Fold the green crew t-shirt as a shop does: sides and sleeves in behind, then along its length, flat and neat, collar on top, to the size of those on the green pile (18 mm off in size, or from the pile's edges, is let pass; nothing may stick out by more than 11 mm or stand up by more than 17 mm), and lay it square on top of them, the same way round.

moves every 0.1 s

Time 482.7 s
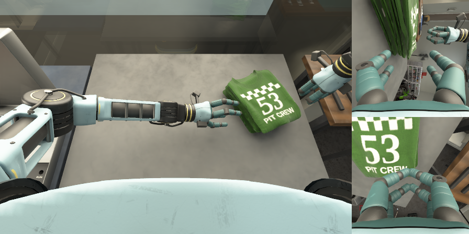C564 R612619330500600500592500540000t519493627i519503625m481504626r481494626e624532262 L548631320598521507521402501076t519546631i519454631m481454631r481546631e428585298 E500564

Rt500523484i500468472m500468471r500533472
Rt500521486i500471475m500470474r500530475
Rt500515491i500478483m500477482r500523483
Rt500509494i500485489m500484489r500516489
Rt500503498i500493496m500493495r500507495
Rt500498502i500502502m500501501r500499501
Rt500495503i500507504m500506503r500494503
Rm500505503r500495503
Rt500503499i500497499m500496499r500504499
Rt500517491i500477486m500477486r500523486
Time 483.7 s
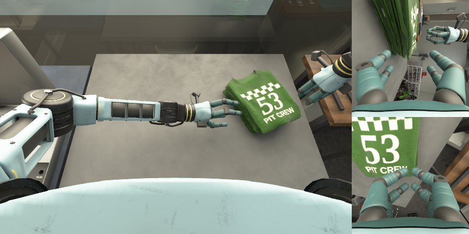C564 R612619330500600500592500540003t519489629i519508628m481508628r481490628e624532262 L548631320598521507521402501076t519546631i519454631m481454631r481546631e428585298 E500564

Rt500527483i500464471m500464471r500537472
Rr500533473
Rt500517490i500476482m500475481r500526482
Rt500511494i500483489m500482488r500517489
Rt500505498i500492495m500491495r500509495
Rt500498501i500501500m500501500r500499500
Rt500495503i500506503m500506503r500495503
Rm500505502r500495502
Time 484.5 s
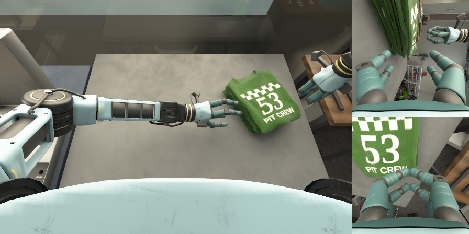C564 R612619330500600500592500540000t519491629i519506627m481506628r481491628e624532262 L548631320598521507521402501076t519546631i519454631m481454631r481546631e428585298 E500564

Rt500502499i500497499m500498499r500502499
Rt500517491i500477486m500478486r500522486
Rt500527483i500464471m500465471r500536472
hold
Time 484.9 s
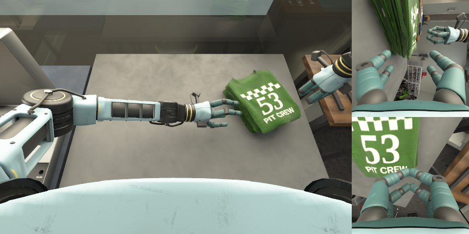C564 R612619330500600500592500540000t519493628i519504627m481504626r481494626e624532262 L548631320598521507521402501076t519546631i519454631m481454631r481546631e428585298 E500564

Rt500517489i500475481m500476481r500524482
Rt500511494i500483489m500483489r500516490
Rt500505498i500492495m500492496r500508496
Rt500499501i500501500m500501501r500499501
Rt500495502i500506502m500506503r500494503
L499499501
Rt500498501i500502501m500501501r500498501 L498497506499498503500
Rt500513493i500482489m500481488r500519489 L498496511499496505500
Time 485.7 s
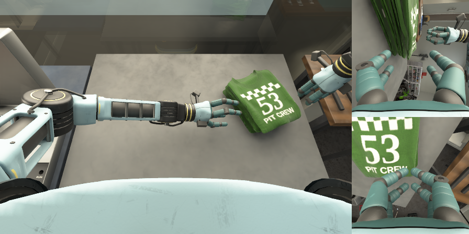C564 R612619330500600500592500540004t519489630i519509628m481509629r481489629e624532262 L548631321597522507522402501076t519546631i519454631m481454631r481546631e428585298 E500564

Rt500525484i500466474m500466473r500535474 L498495514499495507500
Rt500525482i500467471m500466470r500534471 L498495516499494507500
Rt500518489i500475481m500474480r500526480 L499495516499494508500
Rt500512494i500483489m500482488r500519488 L499495516499494508500
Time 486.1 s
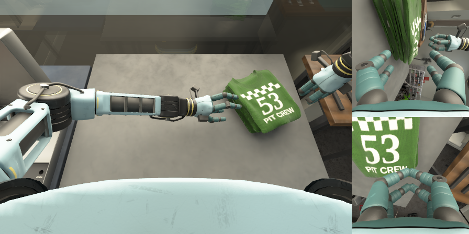C564 R612619330500600500592500540000t519494627i519503625m481503626r481494626e624532262 L547630326595529512529404504076t519546631i519454631m481454631r481546631e428582300 E500564

Rt500506497i500491495m500490494r500510494 L500495515499495508500
Rt500499501i500500501m500499500r500501500 L500496515498495508500
Rt500495503i500507504m500506503r500494503 L501497514498494508500
Ri500506503 L502497514498494507500e508493505
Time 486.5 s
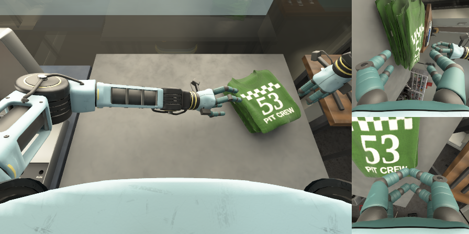C564 R612619330500600500592500540000t519491629i519505627m481506627r481492628e624532262 L547629331591538517537408508076t519546631i519454631m481454631r481546631e430577303 E500564

Rt500499501i500503501m500502501r500498501 L502497513499494507500
Rt500514493i500482489m500481489r500519489 L502497513499494508500
Rt500525484i500466474m500466474r500535474 L503497512499494508500
Rt500525482i500467471m500467471r500534471 L504498512499494508500
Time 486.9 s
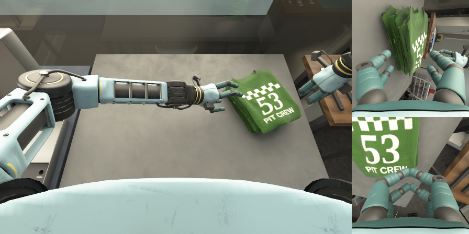C564 R612619330500600500592500540000t519494628i519504626m481504626r481494627e624532262 L548629336586546522544411512076t519546631i519454631m481454631r481546631e432576304 E500564

Rt500518488i500475480m500474480r500526480 L504499511498495507500
Rt500511493i500483488m500482488r500519488 L505499511498495506500
Rt500505497i500491495m500490494r500510494 L505499511498496506500
Rt500499500i500500501m500499499r500501499 L505499511498496506500
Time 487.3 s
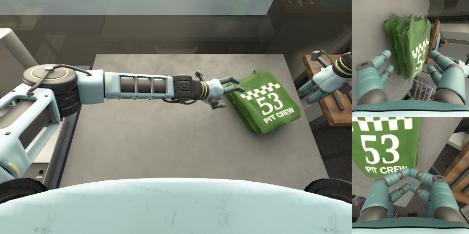C564 R612619330500600500592500540000t519493627i519503625m481504626r481493627e624532262 L550629340581553526550415517076t519546631i519454631m481454631r481546631e436574305 E500564

Rt500495503i500507504m500506503r500494503 L506500511498496506500
L507500510498495506500
Rt500499501i500503501m500502501r500499501 L507501510498495506500
Rt500514493i500482489m500481489r500519489 L508501510499495506500
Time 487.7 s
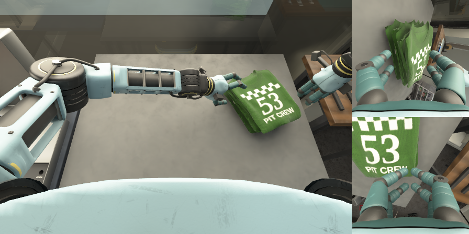C564 R612619330500600500592500540004t519488630i519509629m481509629r481489629e624532262 L552629344576559528555419521076t519546631i519454631m481454631r481546631e442571307 E500564

Rt500526484i500466474m500466474r500535474 L508501509498496506500e522489503
Rt500525483i500467471m500467471r500534471 L508501508499496505500e521490502
Rt500518489i500475481m500474480r500526481
Rt500512493i500483489m500482488r500519488
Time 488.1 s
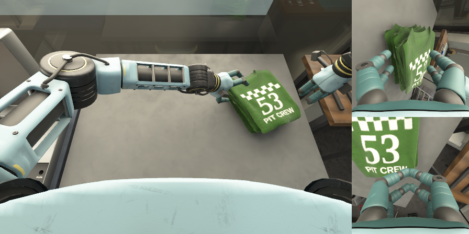C564 R612619330500600500592500540000t519494628i519503625m481503626r481494626e624531262 L555630347571564530558423525076t519546631i519454631m481454631r481546631e448568307 E500564

Rt500506497i500491495m500490494r500510494 L500499500500499501500
Rt500499500i500501500m500499499r500501499 L499499499
Rt500495502i500507503m500506503r500494503
Rt500496502
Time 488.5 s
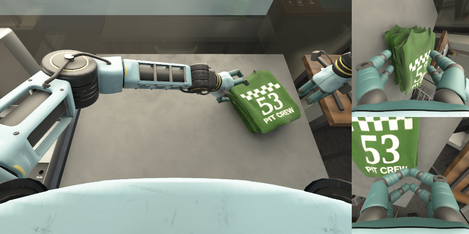C564 R612619330500600500592500540000t519491628i519506626m481506627r481491627e624531262 L555630347570564531559424526076t519546631i519454631m481454631r481546631e448568307 E500564

Rr500497502
Rt500508497i500490495m500489495r500511495
Rt500521489i500472482m500472481r500529481
Rt500528481i500463469m500463468r500538468
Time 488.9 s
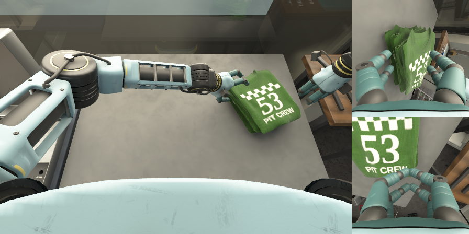C564 R612619330500600500592500540000t519493628i519504626m481504627r481494627e624532262 L555630347570564531559424526076t519546631i519454631m481454631r481546631e448568307 E500564

Rt500521487i500472478m500471477r500530477
Rt500515491i500480486m500478485r500522485
Rt500508496i500488493m500486492r500514492
Rt500502500i500497499m500495498r500505498
Rt500496502i500506503m500505502r500495502 L500500499
Rt500496502i500506503m500505502r500495502 L501500500
L502500500
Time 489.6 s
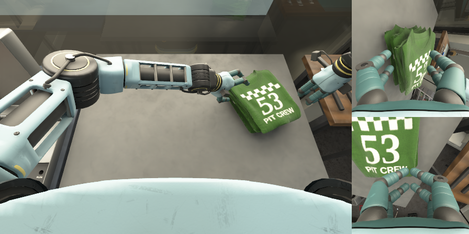C564 R612619330500600500592500540002t519489630i519508628m481508628r481490628e624532262 L556631348570564531559424526076t519546631i519454631m481454631r481546631e449568307 E500564

Rt500509496i500489494m500488494r500512494 L503500501
Rt500521487i500471480m500471480r500529480 L503500501
Rt500528481i500463469m500464469r500536469 L502500501
Rt500521486i500471477m500471476r500530477 L502500500
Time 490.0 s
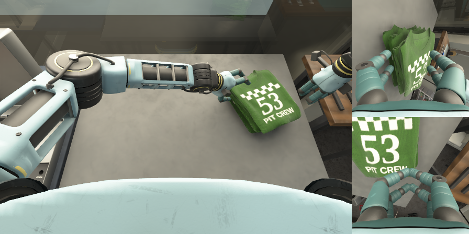C564 R612619330500600500592500540000t519494628i519503626m481503626r481494626e624532262 L557631348570564531559424526076t519546631i519454631m481454631r481546631e450568307 E500564

Rt500515491i500478485m500479484r500522485 L502500500
Rt500509495i500486491m500487491r500514491 L502500500
Rt500503499i500495497m500495497r500505497 L502499500
Rt500496502i500505502m500505502r500496502 L502499500
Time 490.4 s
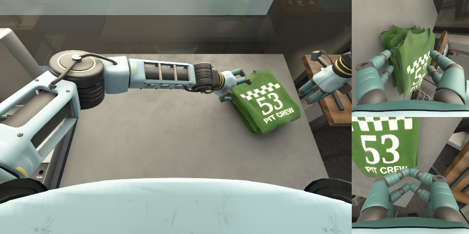C564 R612619330500600500592500540000t519492628i519504626m481505626r481493627e624531262 L558631349570564531559424526076t519546631i519454631m481454631r481546631e452568307 E500564

Rt500496502i500506503m500506503r500495503 L502499500
L502499500
Rt500508496i500489494m500488494r500511494
Rt500521488i500471480m500471480r500529480 L501498500
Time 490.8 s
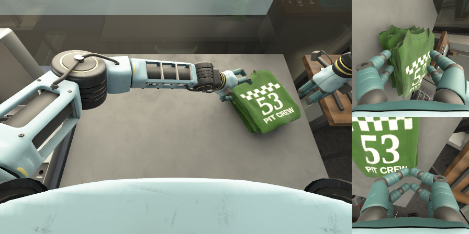C564 R612619330500600500592500540000t519493628i519504627m481505627r481493627e624531262 L559631349570564531559424526076t519546631i519454631m481454631r481546631e453567307 E500564

Rt500527481i500463469m500463468r500537469 L501498500
Rt500521486i500471477m500470476r500530477 L501498500
Rt500515491i500479485m500478484r500522485 L501498499
Rt500509496i500487492m500486492r500514492 L501498499
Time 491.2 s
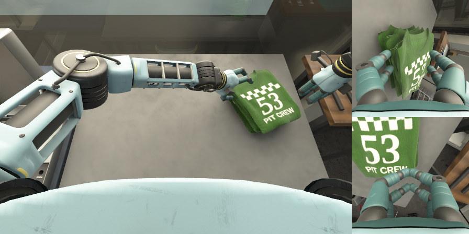C564 R612619330500600500592500540000t519493628i519503626m481504626r481494626e624531262 L559631350570564531559424526076t519546631i519454631m481454631r481546631e454567307 E500564

Rt500503499i500496497m500495497r500505497 L501498499
Rt500497502i500505502m500504502r500496502 L501497500
Rt500496502i500506503m500505503r500495503
Rm500504502 L501497499
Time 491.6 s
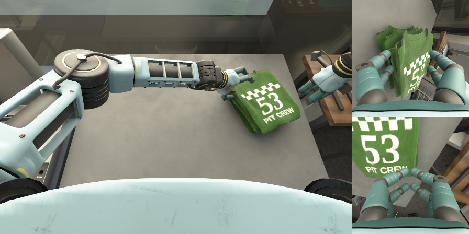C564 R612619330500600500592500540002t519490630i519508628m481508629r481490628e624531262 L560630350570564531559424526076t519546631i519454631m481454631r481546631e455567307 E500564

Rt500508496i500489494m500489494r500511494
Rt500521488i500471480m500471480r500529480
Rt500527481i500463469m500464468r500536469
Rt500521486i500471477m500471476r500529477
Rt500515491i500479485m500479484r500522485
Rt500509496i500487492m500487492r500514492
Rt500503499i500495498m500496498r500505498
Rt500496502i500505502m500505502r500495502
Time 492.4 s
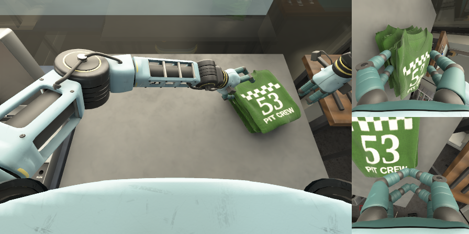C564 R612619330500600500592500540000t519493628i519504626m481505627r481493627e624531262 L560630350570564531559424526076t519546631i519454631m481454631r481546631e455567307 E500564

Rt500496502i500506503m500505503r500494503
Ri500505502m500504502r500496502
Rt500500501i500501501m500501501r500499501
Rt500507498i500491497m500491497r500509497
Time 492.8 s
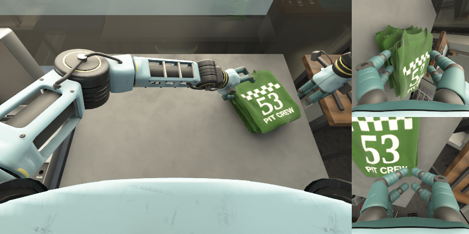C564 R612619330500600500592500540003t519489630i519509628m481509629r481489629e624531262 L560630350570564531559424526076t519546631i519454631m481454631r481546631e455567307 E500564

Rt500519490i500474484m500474484r500527484
Rt500527481i500464470m500463469r500538470
Rr500534471
Rt500518488i500474480m500473479r500527480 L498498498
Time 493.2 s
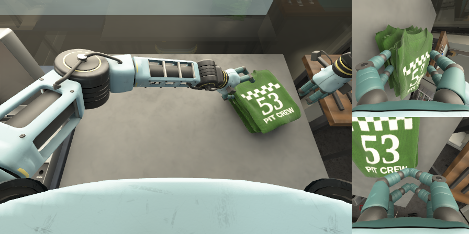C564 R612619330500600500592500540000t519494628i519503627m481504627r481494627e624531262 L560630350570564531559424526076t519546631i519454631m481454631r481546631e455567307 E500564

Rt500512493i500481488m500481487r500519488 L496498497
Rt500506497i500490494m500489494r500511494 L495498497
Rt500501500i500499500m500499499r500501499 L494499497
Rt500496502i500506503m500505502r500495502 L494499497
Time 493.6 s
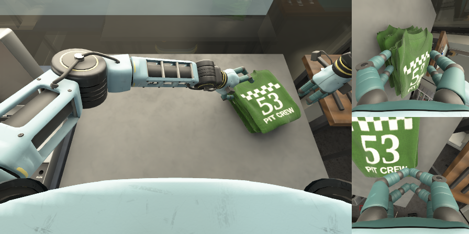C564 R612619330500600500592500540000t519492629i519505627m481505628r481492628e624531262 L559629350570564531559423526076t519546631i519454631m481454631r481546631e453567307 E500564

Ri500505502 L494499496
Rm500503501r500497501 L494498496
Rt500509495i500488493m500487493r500513493 L494498496
Rt500521487i500471480m500471480r500530480 L495498496
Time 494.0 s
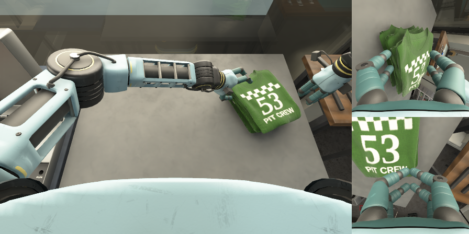C564 R612619330500600500592500540000t519493628i519504627m481505627r481493627e624532262 L558629349570564531559424526076t519546631i519454631m481454631r481546631e451567307 E500564

Rt500527481i500464468m500464468r500536469 L495499497
Rt500521486i500471476m500470475r500530476 L495499497
Rt500515492i500479485m500478484r500522485 L494499496
Rt500509496i500487492m500486491r500514492 L494498496
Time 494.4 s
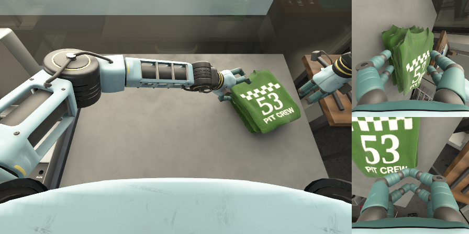C564 R612619330500600500592500540000t519494628i519503626m481504627r481494627e624532262 L556629348570564531559424526076t519546631i519454631m481454631r481546631e450567307 E500564

Rt500502499i500496497m500495497r500505497 L494498496
Rt500496502i500505502m500504502r500496502 L494498497
Rt500495502i500506502m500505502r500495502 L495499496
L496499497
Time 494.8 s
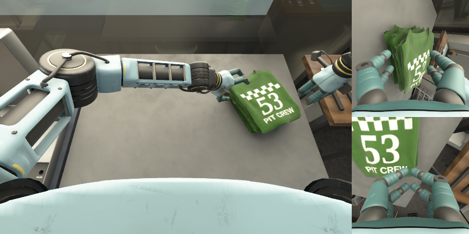C564 R612619330500600500592500540002t519489630i519508627m481508628r481490628e624532262 L555629347570564531559423526076t519546631i519454631m481454631r481546631e448567308 E500564

Rt500508496i500489495m500489494r500511494
Rt500521488i500471481m500471480r500529481
Rt500528481i500463469m500464468r500536469
Rt500521486i500471477m500471476r500529477
Rt500515491i500479485m500479484r500522485
Rt500509495i500487492m500487491r500514492
Rt500503499i500496498m500495498r500505498
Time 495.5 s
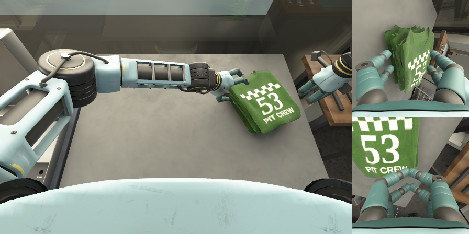C564 R612619330500600500592500540000t519492628i519503626m481505626r481494626e624532262 L554629347570564531559424526076t519546631i519454631m481454631r481546631e447567308 E500564

Rt500497502i500506502m500504502r500495502
Rt500496502i500507503m500505503r500494503
hold
Rt500500501i500501502m500501501r500499501
Rt500502500i500498501m500498500r500502500
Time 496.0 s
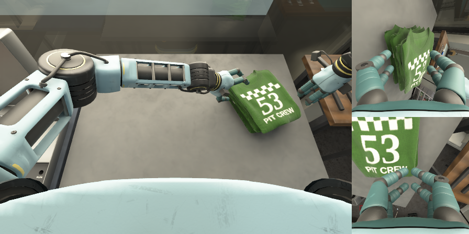C564 R612619330500600500592500540004t519489630i519509629m481509629r481489629e624532262 L554629347570564531559424526076t519546631i519454631m481454631r481546631e447567308 E500564

Rt500507498i500491497m500491497r500509497
Rt500518490i500475485m500475485r500526485
Rt500526483i500465471m500465471r500536472
Rt500522486i500470476m500470476r500531476
Rt500515491i500477484m500477484r500523484
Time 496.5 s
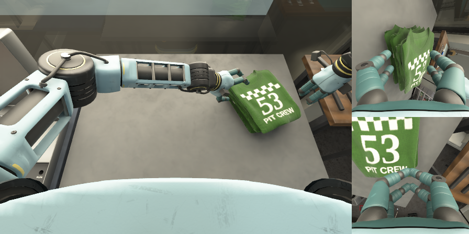C564 R612619330500600500592500540000t519493628i519504627m481504628r481493628e624532262 L554629347570564531559424526076t519546631i519454631m481454631r481546631e447567308 E500564

Rt500509495i500486491m500486491r500514491
Rt500502499i500495497m500495497r500505497
Rt500496502i500504502m500504502r500496502
Ri500504502
Rm500503501r500497501
Rt500510495i500487492m500486492r500514492
Rt500522486i500470478m500470478r500531478
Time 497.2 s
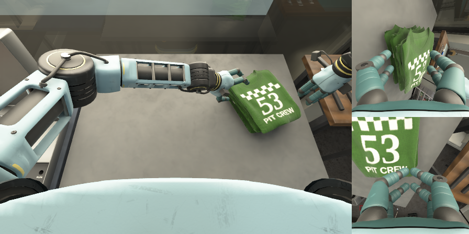C564 R612619330500600500592500540000t519492629i519505628m481505628r481492628e624532262 L554629347570564531559424526076t519546631i519454631m481454631r481546631e447567308 E500564

Rt500526481i500465468m500465468r500536469
Rt500520486i500471477m500471476r500530477
Rt500514492i500479485m500479485r500522485
Rt500508496i500487492m500487492r500514492
Rt500502499i500496497m500496497r500505497
Rt500495502i500506502m500505502r500495502
Rm500505502r500495502
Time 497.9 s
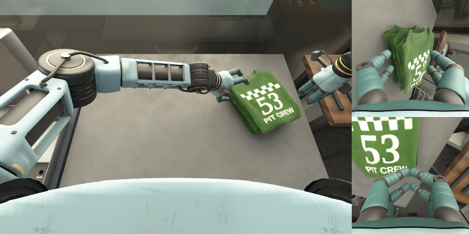C564 R612619330500600500592500540000t519491629i519506627m481507628r481491628e624532262 L554629347570564531559424526076t519546631i519454631m481454631r481546631e447567308 E500564

hold
Rt500510496i500487494m500486493r500513493
Rt500519490i500474484m500474483r500526484 Lt500504500i500496500m500496500r500504500
R499497499t500505499i500488496m500488495r500512495 L497498498t500516500i500484500m500484500r500516500
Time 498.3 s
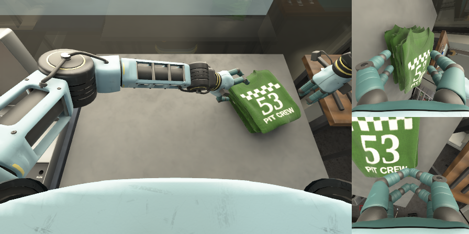C564 R612619330500600500592500540000t519493628i519504626m481504627r481494627e624532262 L554629347570564531559424526080t519548631i519452632m481452631r481548631e447567308 E500564

R499495499t500473508i500528510m500528509r500474509 L495496498t500520500i500481500m500480500r500520500
R499494500499499501500t500442505i500558507m500558507r500445506 L493494497
R499494500t500443500i500565501m500564501r500438501 L492493496
R499494501499500502500t500463493 L492493495500501499500t500501500
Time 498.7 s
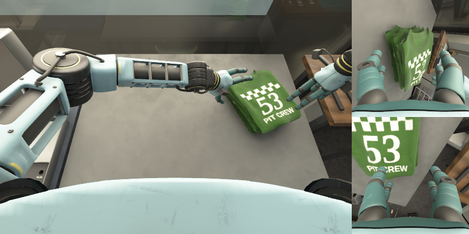C564 R612618331499600499592501540104t519437634i519558635m481558635r481442635e624531262 L553627347570564531559423526112t519566631i519435631m481434631r481566631e445567308 E500564

R500494502499500502500t500487495i500521494m500521494r500479494 L491493496
R500494502499500503500t500497498m500506497r500494497 L492493496
R501494503i500501499 L491492496500500500500
R501494503499500503500 L491492495
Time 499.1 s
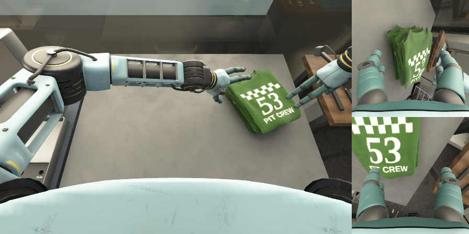C564 R612616332496600498591504540112t519431631i519569631m481569631r481431631e623531262 L550625346570564531559423525112t519566631i519434631m481434631r481567631e442566308 E500564

R502495504t500501499m500499499r500501499 L491492495
R502495504499500503500i500499500r500501500 L491492495
R503495506 L491492495
R504495506499500503500 L490493495e492493502
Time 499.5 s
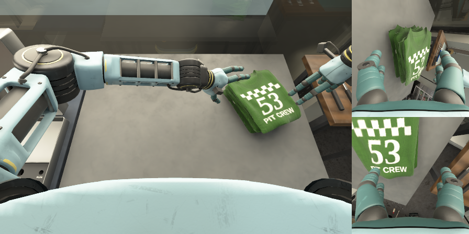C564 R613615334493600497591508540112t519432630i519568631m481568630r481431630e623530264 L548623344570564531559423526112t519566631i519434631m481434631r481567631e438565308 E500564

R504495507t500501500m500499500r500501500 L489493495
R505495507499500502500 L489492494
R505496508499500502500 L489492495
R505496508499500503500 L489491495
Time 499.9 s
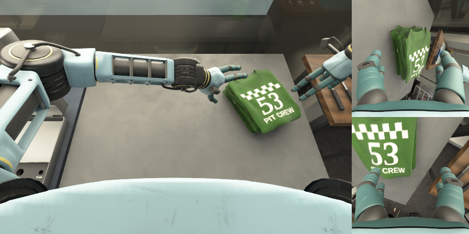C564 R615613336490599495591511540112t519433630i519568631m481567630r481433631e622530267 L544620343570564531559423526112t519566631i519434631m481434631r481567631e434563309 E500564

R506496509 L489492495
R507496510499500502500 L488492494
R507495511499500502500 L488492494
R507496511499500502500 L487492494
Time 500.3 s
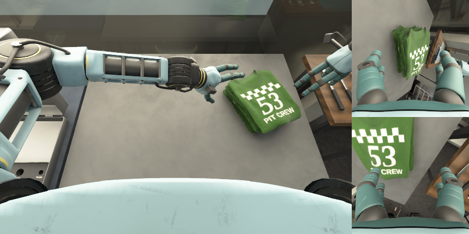C564 R617612340487599494591514540112t519433630i519568631m481567630r481433631e620530271 L541617342570564531559423526112t519566631i519434631m481434631r481567631e430562308 E500564

R507496511499500503500 L487491494
R508497512 L487491493
R509497513499500502500 L487491493
R510497513499500502500 L487491493
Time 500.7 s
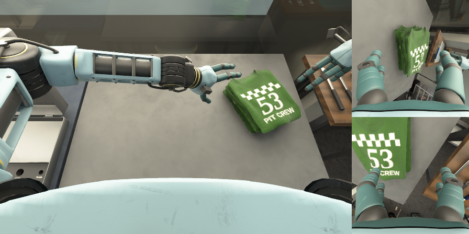C564 R620611344484598492590517540112t519433630i519568631m481567630r481433631e617530276 L537615340570564531559423526112t519566631i519434631m481434631r481567631e426561308 E500564

R509497514499500502500 L486491494
R509498514500500503500 L486490493
R509499515500500503500e483508526 L486491493
R507499511e484505522 L489493494
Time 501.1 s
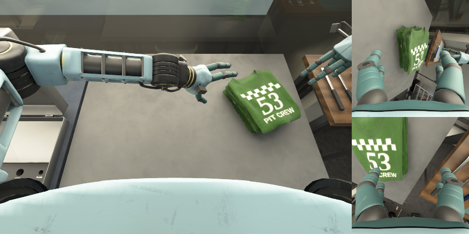C564 R624611349481598491589521539112t519433630i519568631m481567630r481433631e614533283 L533612338570564531559423526112t519566631i519434631m481434631r481567631e421559307 E500564

R504498507 L493496496
hold
hold
hold
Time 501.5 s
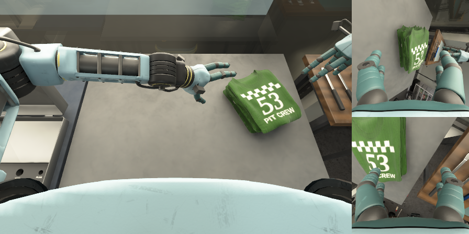C564 R625611351481598491589521539112t519433630i519568631m481567630r481433631e611533286 L532611337570564530559423526112t519566631i519434631m481434631r481567631e420558306 E500564

hold
hold
hold
R498499498
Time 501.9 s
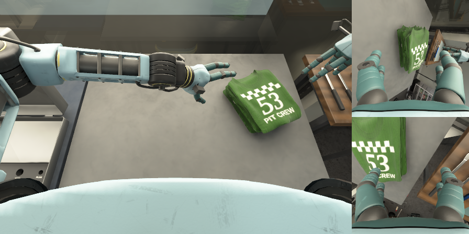C564 R625611351481598491589521539112t519433630i519568631m481567630r481433631e611533286 L532611338570564530559423526112t519566631i519434631m481434631r481567631e419558306 E500564

hold
